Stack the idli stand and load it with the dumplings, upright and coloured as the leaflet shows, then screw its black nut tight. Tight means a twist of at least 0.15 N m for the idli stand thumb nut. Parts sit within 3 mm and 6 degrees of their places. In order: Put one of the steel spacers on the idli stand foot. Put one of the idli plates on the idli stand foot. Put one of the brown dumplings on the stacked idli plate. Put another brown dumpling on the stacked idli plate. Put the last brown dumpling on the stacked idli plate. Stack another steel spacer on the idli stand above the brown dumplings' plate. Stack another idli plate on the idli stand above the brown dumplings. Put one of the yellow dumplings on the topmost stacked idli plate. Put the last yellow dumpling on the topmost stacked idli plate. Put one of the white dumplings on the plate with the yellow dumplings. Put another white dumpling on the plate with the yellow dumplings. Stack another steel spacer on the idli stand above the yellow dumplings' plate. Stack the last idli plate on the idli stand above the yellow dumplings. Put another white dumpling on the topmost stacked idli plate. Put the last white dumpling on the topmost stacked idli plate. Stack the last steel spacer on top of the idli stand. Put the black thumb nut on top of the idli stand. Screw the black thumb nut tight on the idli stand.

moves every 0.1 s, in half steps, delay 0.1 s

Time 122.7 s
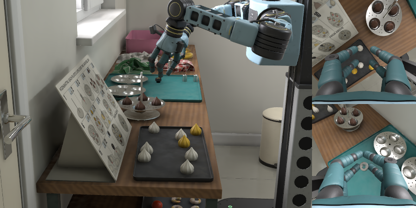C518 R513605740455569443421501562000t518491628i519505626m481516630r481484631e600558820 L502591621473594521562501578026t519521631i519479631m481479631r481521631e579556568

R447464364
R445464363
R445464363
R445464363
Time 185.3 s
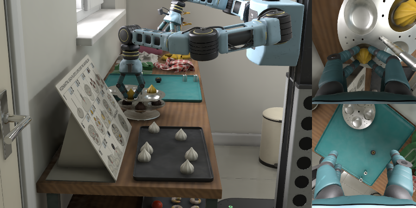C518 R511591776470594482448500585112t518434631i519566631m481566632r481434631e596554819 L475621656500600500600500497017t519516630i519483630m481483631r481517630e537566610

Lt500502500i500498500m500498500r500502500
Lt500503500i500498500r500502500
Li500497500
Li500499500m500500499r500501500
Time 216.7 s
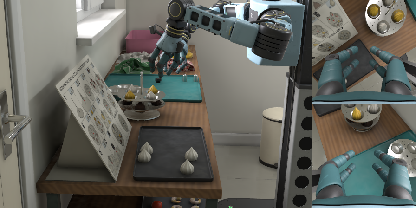C518 R516612727467573441413500549041t518472631i519529632m481528631r481472631e586560816 L502591621473594521562500578026t518521630i519479631m481479631r481521631e579557568

R570516629497500501500t500507499i500490498m500490498r500510498
R569514631497498501500t500501500i500498500m500499500r500501500
R569516631496498501500
R569516633496498501500t500497501
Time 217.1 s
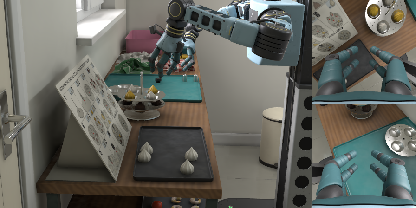C518 R525614745466572439413500549031t518477630i519524631m481523630r481477630e609557820 L503591621473594521562500578026t518521630i519479631m481479631r481521631e579557568

R569516631495498502500i500502500e606486479
R569516631t500499500e595492475
R570518629497498503500e579498474
R567522626e567500476
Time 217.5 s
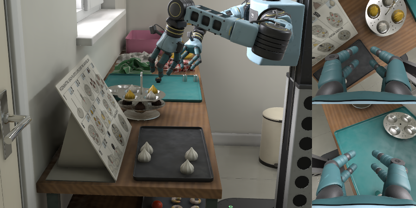C518 R535617765466570438412500548035t518474631i519525631m481525631r481475631e626554817 L502591621473594521562500578026t518521630i519479631m481479631r481521631e579557568

R562534616497500501500
R554542601497500501500
R541548573
R527544545
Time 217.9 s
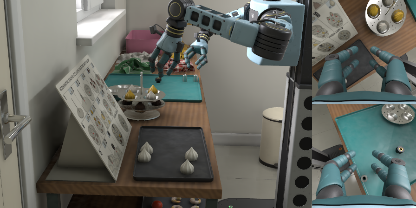C518 R545622786465568436412500548036t518474631i519526631m481526631r481475631e635555814 L503591621473594521562500578026t518521630i519479631m481479631r481521631e579557568

R514530522
R508516509
hold
hold
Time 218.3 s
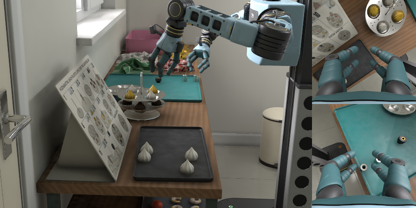C518 R548627792465568436412500548036t518474631i519526631m481526631r481475631e635555814 L502591621473594521562500578026t518521630i519479631m481479631r481521631e579557568

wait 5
R501498498
hold
hold
R501500498
hold
hold
hold
R501512498
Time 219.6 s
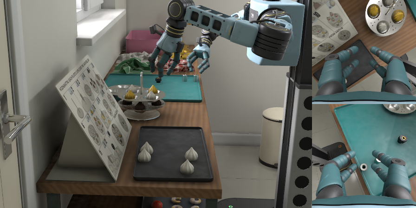C518 R548627792465568436412500548036t518474631i519526631m481526631r481475631e635555814 L502591621473594521562500578026t518521630i519479631m481479631r481521631e579557568

R501524496498500499500
R501534496
R501536498t500506500i500494500m500494500r500506500
R501528498t500512500i500488500m500488500r500512500
